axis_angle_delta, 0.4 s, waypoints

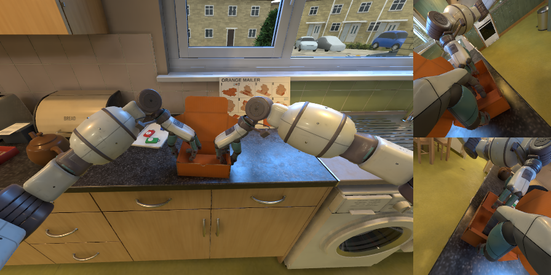R 719 -86 39, 0 -9 -100, 7 99 -9, 0, tips 22 43 153, 25 66 152, 9 58 77. L 736 92 60, 1 0 -100, 4 100 0, 31, tips 21 -29 153, 34 -87 154, 7 -73 134. Base. Head 0 34. Camera 227 1 491, 83 0 -56, 0 -100 0

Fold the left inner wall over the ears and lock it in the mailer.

right position: 0.0 -0.1 -0.5; rotation: 0.77 0.63 -0.05 0.7; thumb: 0.4 2.9 -1.1; index: 0.3 -1.7 -0.8; middle: 0.0 -0.2 0.2
left position: 0.2 0.0 -1.9; rotation: 0.09 0.41 -0.91 1.2; gripper: 1.6; thumb: 0.0 -0.5 -0.1; index: 0.0 0.0 0.0; middle: 0.0 0.0 0.0
base: 0.0 0.0 0.0
head: -0.1 0.0
